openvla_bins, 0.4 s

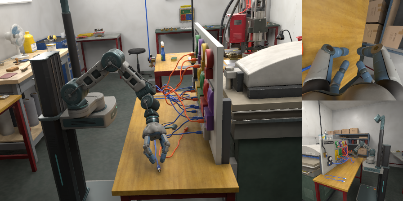R 28 249 1194, 12 89 -44, -69 -24 -68, 37, tips 0 -27 157, 29 0 157, 0 29 157, -27 0 157. Base. Camera 1522, -7 -93 -36

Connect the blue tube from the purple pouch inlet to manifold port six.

131 147 134 127 127 128 57 128 123 131 135 128 132 128 134 132 120 128 132 128 128 128
